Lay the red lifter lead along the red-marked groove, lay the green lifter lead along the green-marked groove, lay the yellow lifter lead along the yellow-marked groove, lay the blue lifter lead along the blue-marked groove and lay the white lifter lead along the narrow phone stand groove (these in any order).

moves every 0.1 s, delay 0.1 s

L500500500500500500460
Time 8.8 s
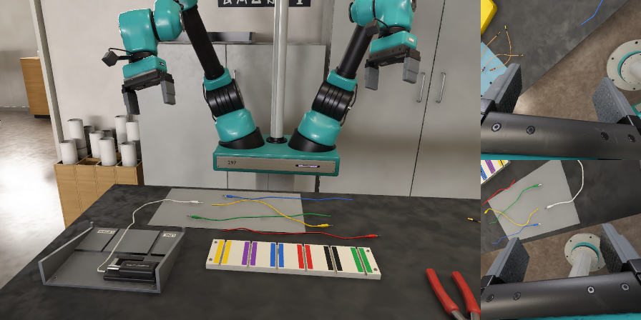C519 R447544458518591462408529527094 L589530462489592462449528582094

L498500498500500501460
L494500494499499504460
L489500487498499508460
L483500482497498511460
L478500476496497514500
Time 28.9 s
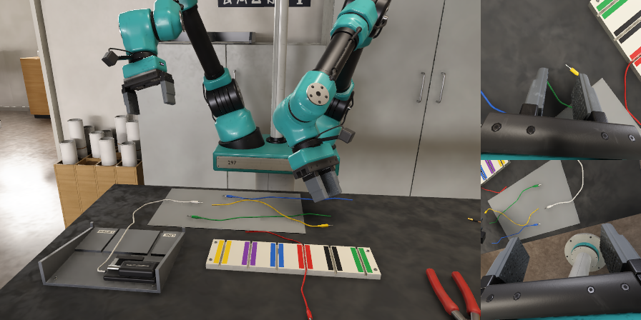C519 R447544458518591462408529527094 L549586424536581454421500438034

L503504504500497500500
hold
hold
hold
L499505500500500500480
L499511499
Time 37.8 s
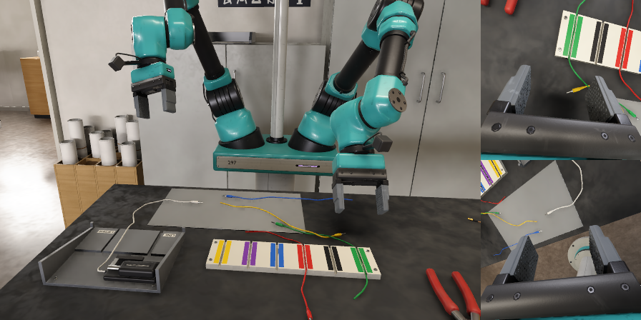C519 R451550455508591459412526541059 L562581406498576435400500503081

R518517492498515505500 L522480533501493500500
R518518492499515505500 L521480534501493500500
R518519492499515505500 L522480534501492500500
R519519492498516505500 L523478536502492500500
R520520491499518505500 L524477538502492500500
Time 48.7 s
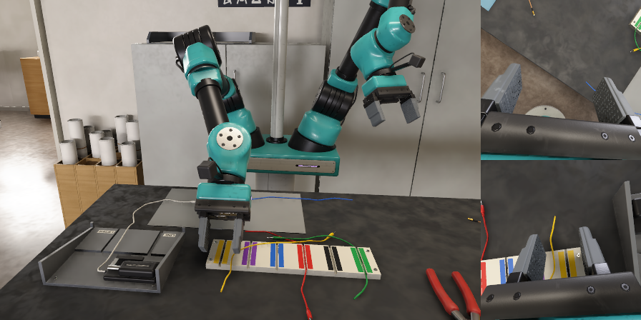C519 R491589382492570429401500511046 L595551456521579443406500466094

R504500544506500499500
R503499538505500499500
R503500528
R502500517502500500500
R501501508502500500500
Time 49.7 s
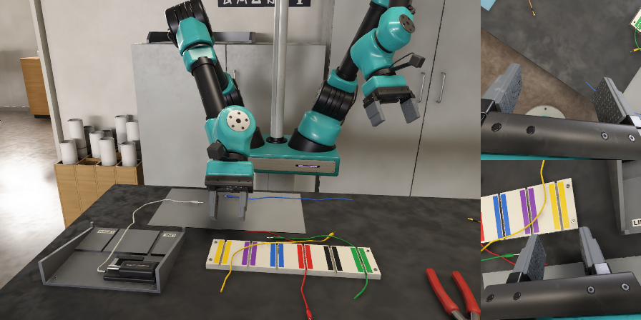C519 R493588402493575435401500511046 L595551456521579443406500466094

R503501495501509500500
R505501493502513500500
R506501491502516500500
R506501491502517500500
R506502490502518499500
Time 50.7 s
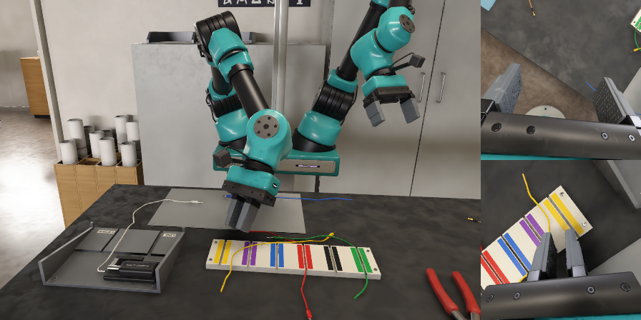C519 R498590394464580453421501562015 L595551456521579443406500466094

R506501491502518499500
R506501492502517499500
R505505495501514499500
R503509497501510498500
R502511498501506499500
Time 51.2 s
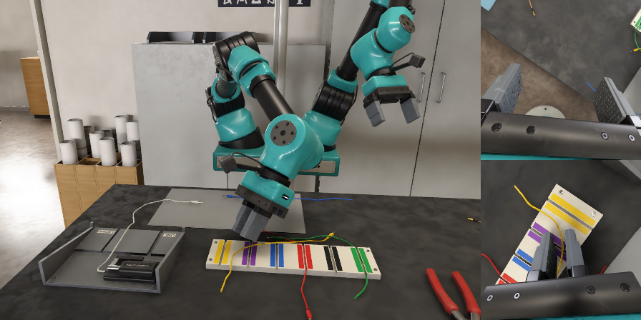C519 R501592390454583468443500582015 L595551456521579443406500466094

R501511499501503499500
R499507500
hold
hold
R500502500500500500485
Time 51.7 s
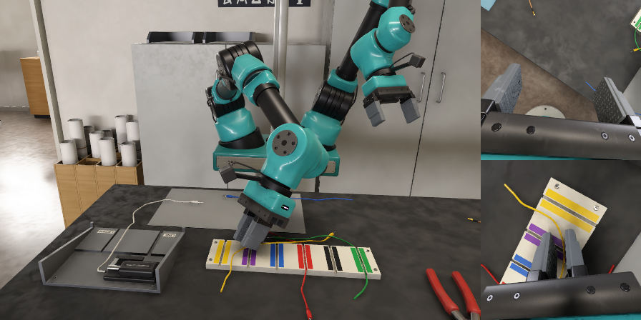C519 R501595390454584471447500585015 L595551456521579443406500466094

hold
hold
hold
L500500500
hold
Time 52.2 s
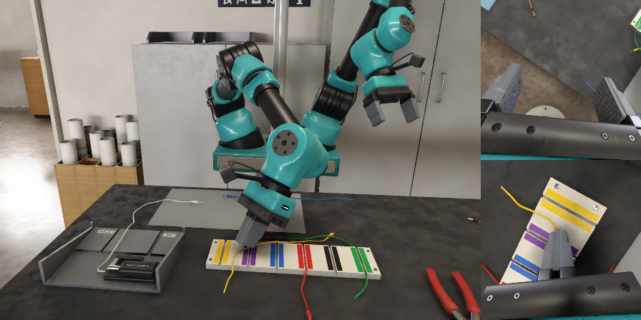C519 R501595390454584471447500585000 L595551456521579443406500466094

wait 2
R499502500
R497499501500498501500
R493496503500495501500
R489494505500492500500
R485494508499490500500
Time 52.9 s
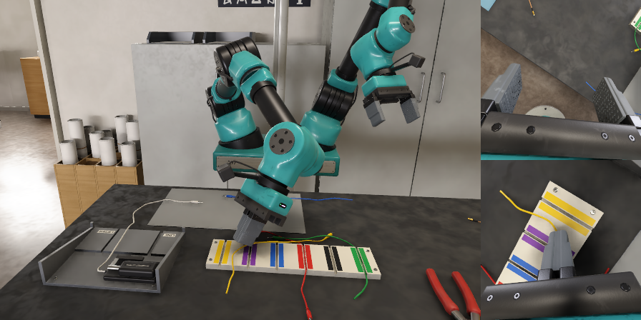C519 R499594391456584468441500581000 L595551456521579443406500466094

R480497510499487500500
R477498512499485501500
R476499514499484501500
R477500514500484500500
R477500514500484500500
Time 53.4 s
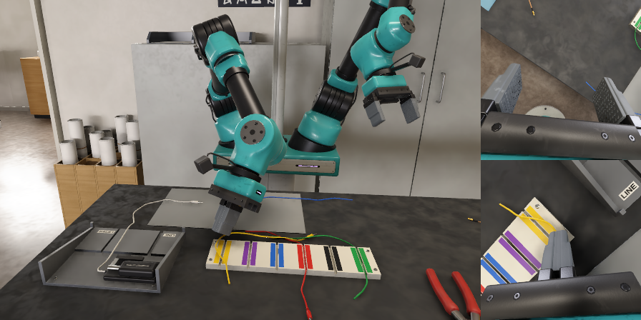C519 R487593398465583456422500562000 L595551456521579443406500466094

R480500512499485500500
R487499511499485500500
R495500510499486500500
R504500509499487500500
R508501508500487500500
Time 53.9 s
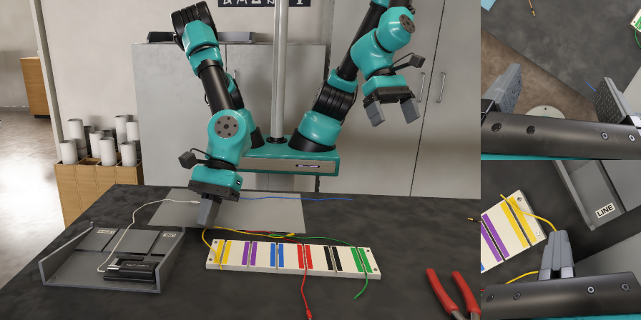C519 R482592404478581446408500539000 L595551456521579443406500466094

R512501506500487500500
R512501505499487500500
R513501501499488500500
R512501496499489500500
R511503486499492500500
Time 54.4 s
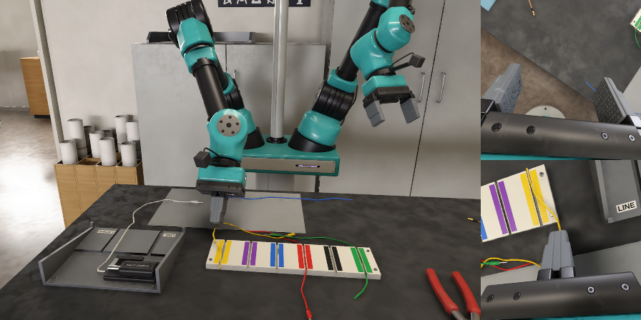C519 R489593405490581442401500516000 L595551456521579443406500466094

R508503478499495500500
R506502478499497500500
R504501483499498500500
R502501490
R501500497
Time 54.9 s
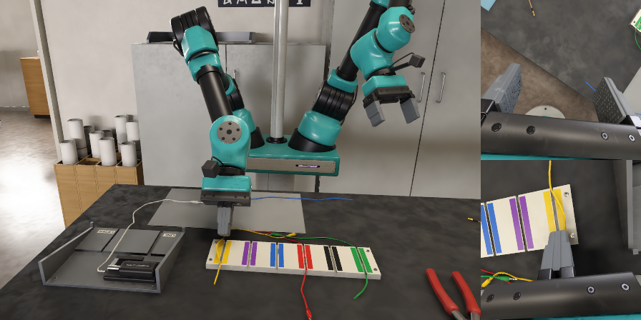C519 R491594396494580440401500510000 L595551456521579443406500466094

hold
hold
hold
hold
hold
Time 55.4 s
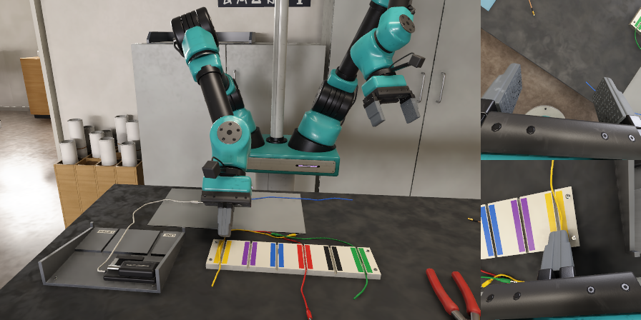C519 R491594396494580440401500511000 L595551456521579443406500466094

hold
hold
hold
hold
R500500499498500500500
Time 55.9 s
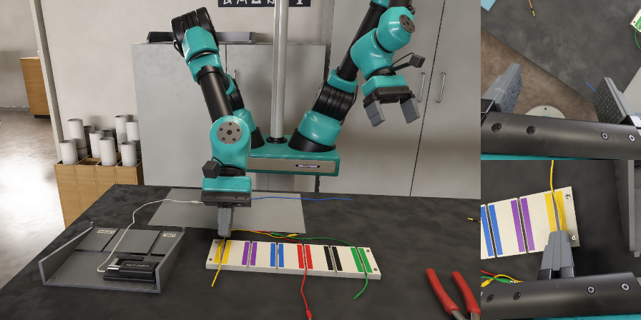C519 R491594396494580440401500511000 L595551456521579443406500466094

R500500498495500501500
R500500498493499501500
R501500497491499501500
R500500496491500500500
R500500495493500500500
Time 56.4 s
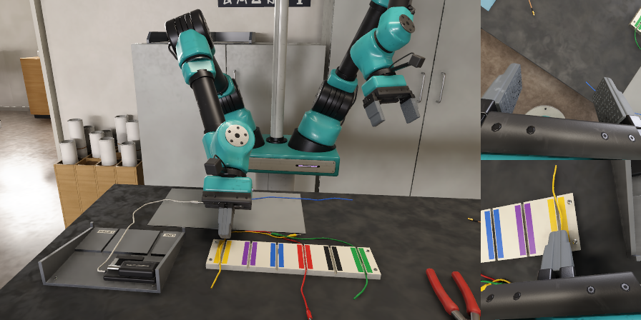C519 R492594394493571430401500510000 L595551456521579443406500466094

R498500492495500500500
R499500489496499500500
R498499483
R498499477
R498500473
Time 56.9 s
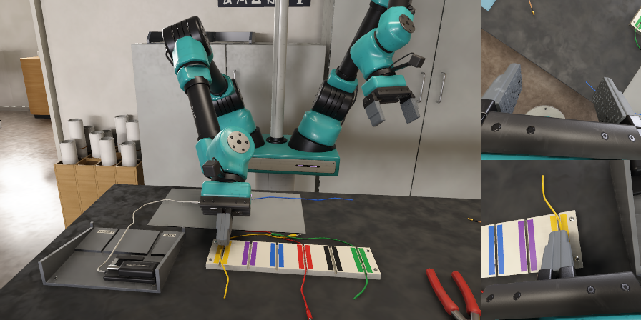C519 R491594386493567426400500510000 L595551456521579443406500466094

R498500470
R498500469
R498501471
R498504476
R499505484499501500515
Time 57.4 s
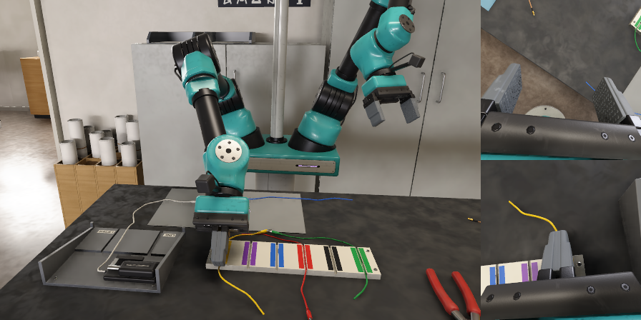C519 R490595371493567426400500509000 L595551456521579443406500466094

R499503492
R500502498500500501500
hold
R500498500
R499493501
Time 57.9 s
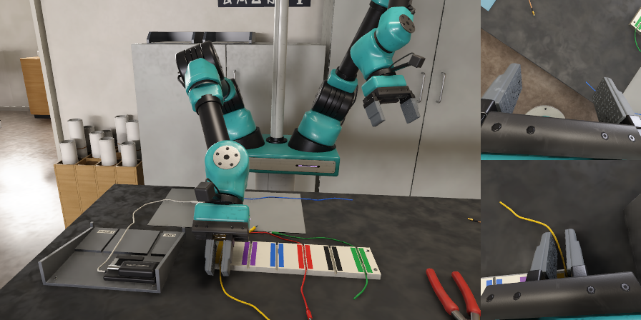C519 R489596369493567426400500510015 L595551456521579443406500466094

R500487505500500500531
R502486518502500500500
R504490532503500499500
R504492543504500499500
R504497550506500499500
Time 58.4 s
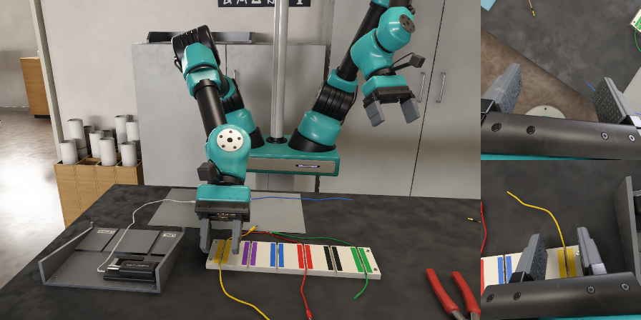C519 R490589382493570429400500510046 L595551456521579443406500466094

R505498550506500500500
R504499544505500500500
R503499532504500499500
R502500520503500499500
R502501510
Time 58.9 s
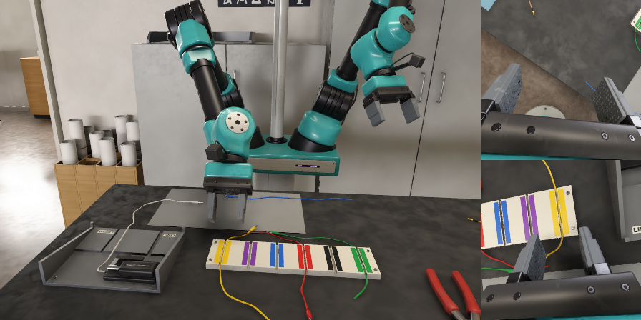C519 R492588402494575434401500510046 L595551456521579443406500466094

hold
hold
hold
R501503497501500500470
R501507493
R502512488
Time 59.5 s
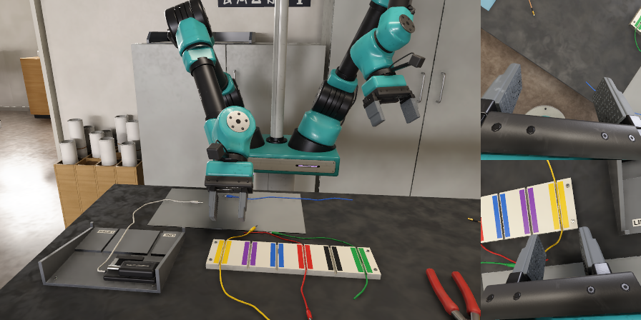C519 R493589402494576435400500510040 L595551456521579443406500466094

R502516487
R502514491
R500510496
R500506499
hold
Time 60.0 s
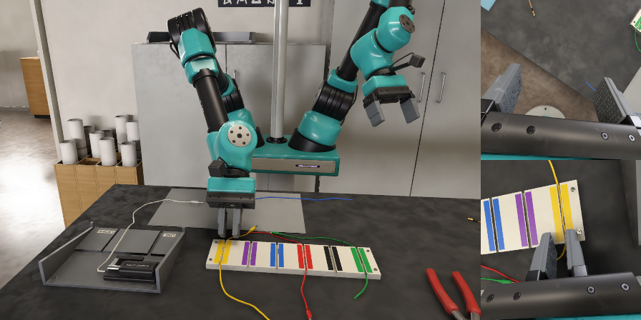C519 R493596397494576435401500510016 L595551456521579443406500466094

hold
R500500500500500500484
hold
hold
hold
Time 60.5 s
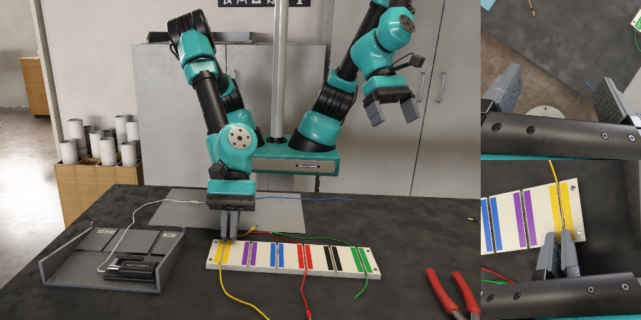C519 R493596397494576435401500510001 L595551456521579443406500466094

R500500501
R500500504
R500500508
R500500511501500500500
R499501513
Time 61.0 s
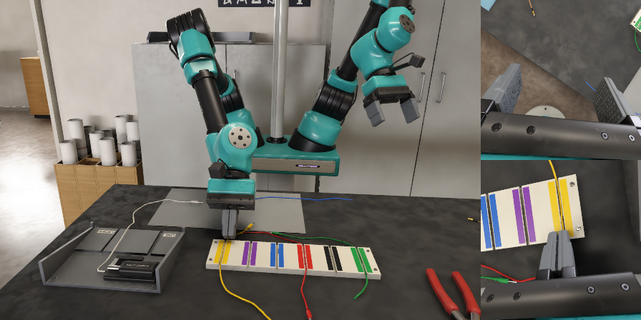C519 R494596400493576435401500510001 L595551456521579443406500466094

R500501512501500500500
R500500510
R500500506
hold
hold
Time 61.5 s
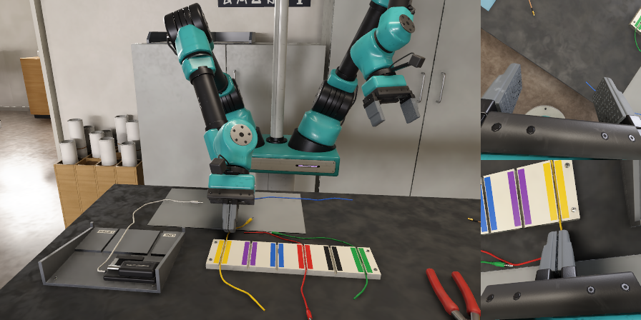C519 R493597404493577436401500510000 L595551456521579443406500466094

hold
hold
hold
hold
hold
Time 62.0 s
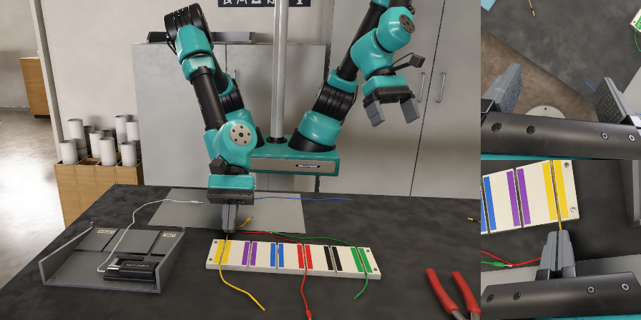C519 R493597404493577436401500510000 L595551456521579443406500466094

R500500500500500500515
hold
hold
hold
R500498500
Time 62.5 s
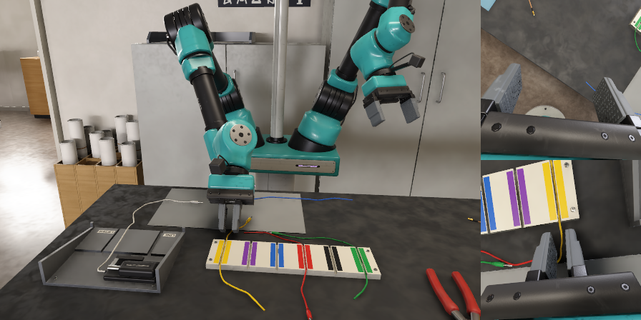C519 R493597404493577436401500510016 L595551456521579443406500466094

R500492502
R500485505500501500519
R500476509501503500500
R499474515501507500500
R498483521501513500500
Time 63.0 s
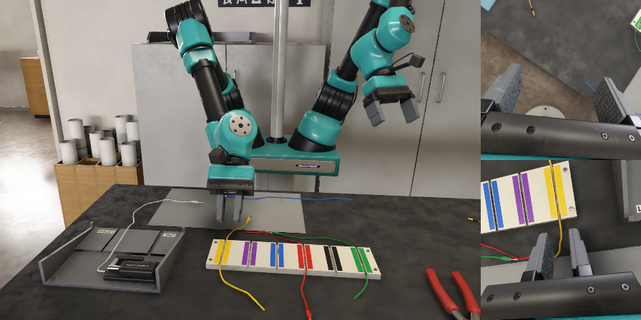C519 R493588407491577437401500514032 L595551456521579443406500466094

R497493523501517500500
R497496525502519500500
R496497526502519500500
R496497526501519500500
R496497526501519499500
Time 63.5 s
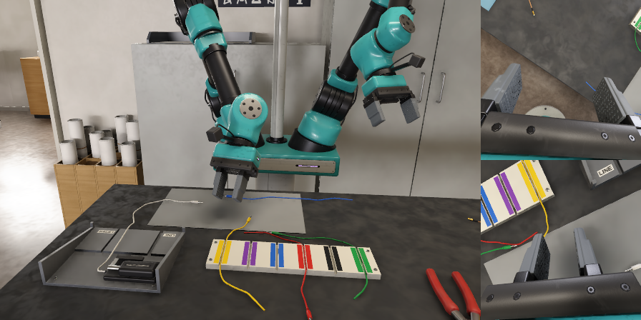C519 R491584421473579444410500544035 L595551456521579443406500466094

R496497526502519499500
R496497527502520499500
R497498526502519499500
R497500527501519500500
R496505527501519500500
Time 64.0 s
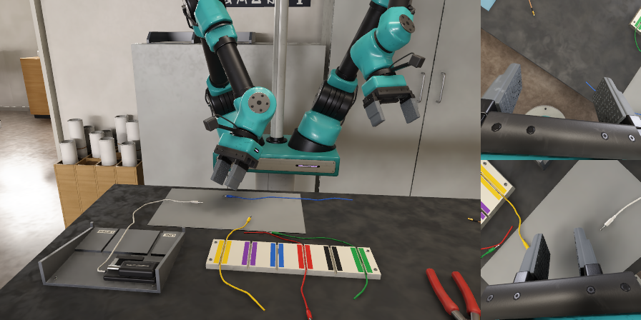C519 R490583435457580459431500572035 L595551456521579443406500466094

R497508526501518499500
R498510524501517499500
R498511520501515499500
R498509514501510499500
R499506509501506500500
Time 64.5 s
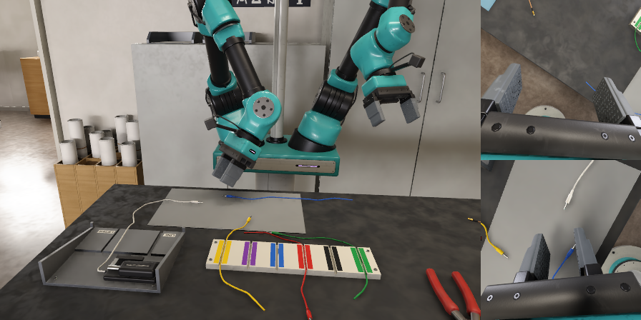C519 R488587448448582475456500590035 L595551456521579443406500466094

R500502504500503500500
hold
R500500500
hold
R500502500501500500489
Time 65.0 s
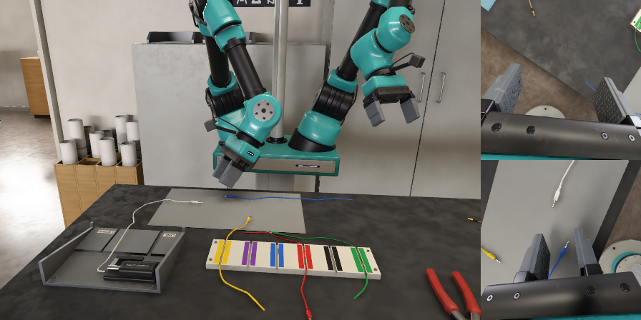C519 R488588449447582477460500591035 L595551456521579443406500466094

R501506500501501500500
R502512499500502500500
R502517499500503500500
R502519499
R501516499500501500500
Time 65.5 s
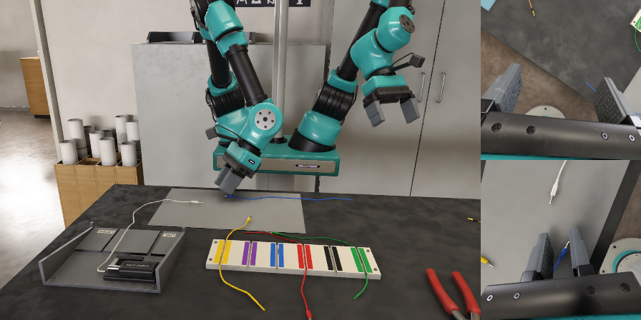C519 R489595449447582479463499593024 L595551456521579443406500466094

R500509499
R500504500
R500504500500500500476
R500505500
hold
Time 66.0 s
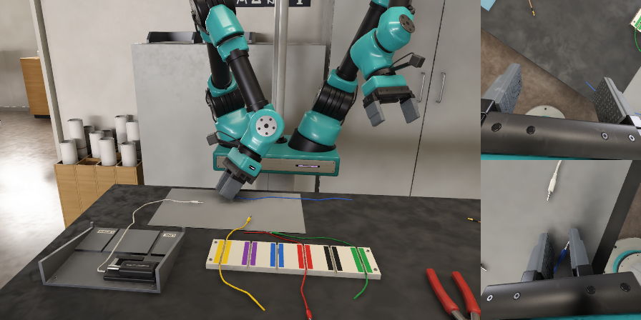C519 R489597449446582480463499593015 L595551456521579442406500466094

hold
hold
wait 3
R499498499
R500492498499499500500
R503486494499495501500
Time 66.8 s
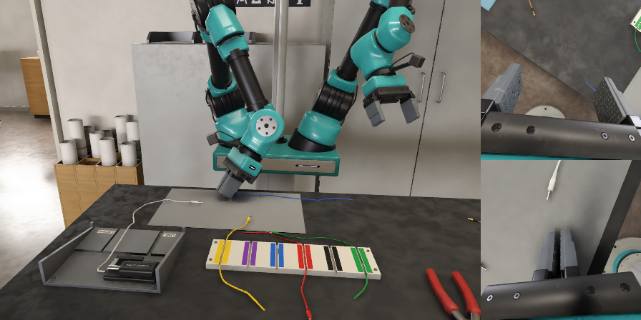C519 R489596449446582479463499593005 L595551456521579443406500466094

R506486489499490502500
R508490485498485503500
R510496482498483503500
R511498481498482503500
R512498481497482503500
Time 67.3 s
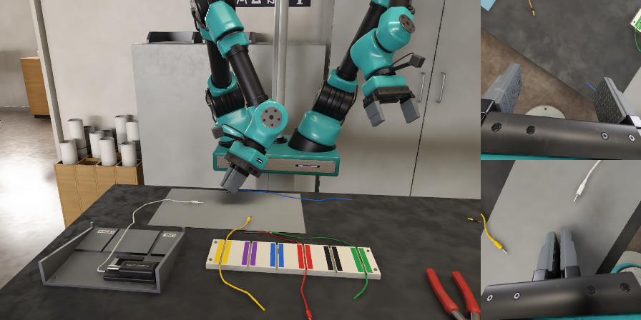C519 R493591442449579465442499582005 L595551456521579443406500466094

R513498481496481503500
R515498480496481503500
R517499479496482503500
R520499478496481502500
R521500478497482502500
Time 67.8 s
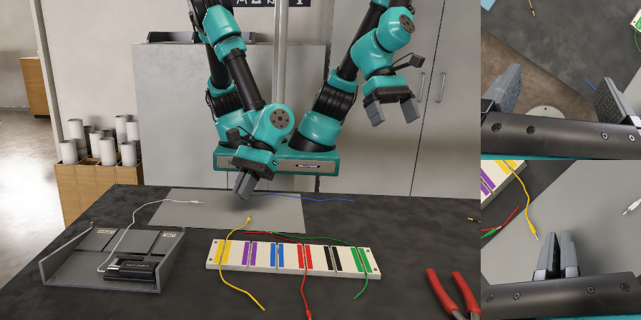C519 R501590430461573444418499557005 L595551456521579443406500466094

R523499476496482502500
R524500475496481501500
R523500474495481501500
R520502468494482501500
R516504461494484501500
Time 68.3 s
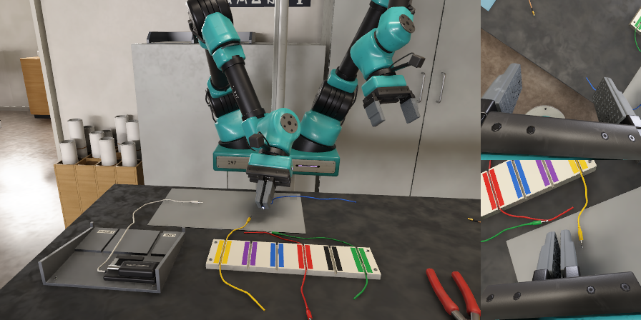C519 R514590417480567428403499526005 L595551456521579443406500466094

R509505458495488500500
R504505459495492500500
R501504468
R499502479498499500500
R498500489
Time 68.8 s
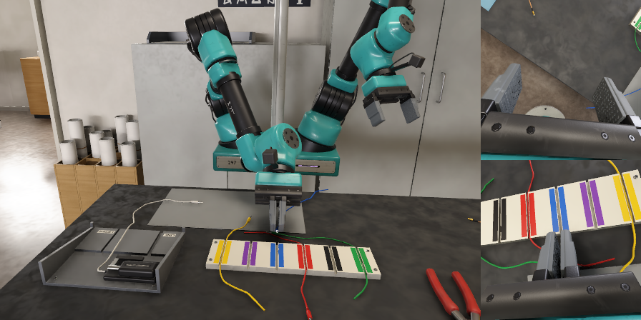C519 R517592397492561421401500510005 L595551456521579443406500466094

hold
hold
hold
R500500494
R499501487
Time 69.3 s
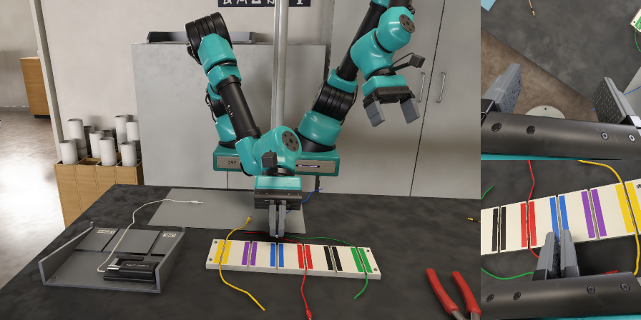C519 R517592395492561421401500510005 L595551456521579443406500466094

R498502482499500500500
R498501481
R498501484
R498500486
R498499483
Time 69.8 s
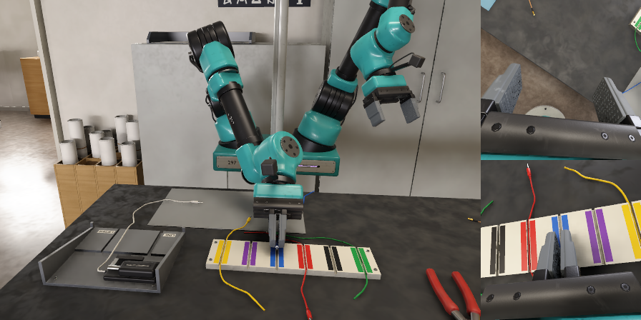C519 R516593386492560421401500510005 L595551456521579443406500466094

R498499478
R498500473502500500500
R498500470504500500500
R497500469504500500500
R497501470503501500500
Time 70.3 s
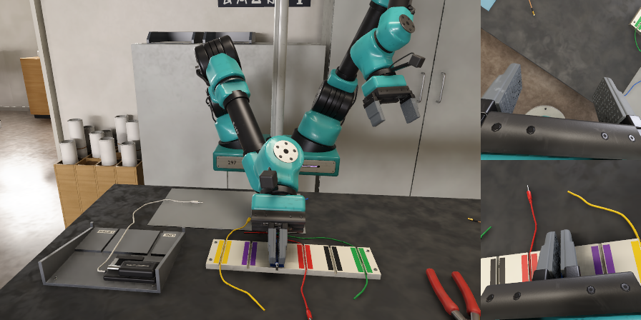C519 R514593371493564424400500510005 L595551456521579443406500466094

R498504472501500500500
R499506473498498500500
R499504471495496500500
R500501469494494501500
R499500473494494501500
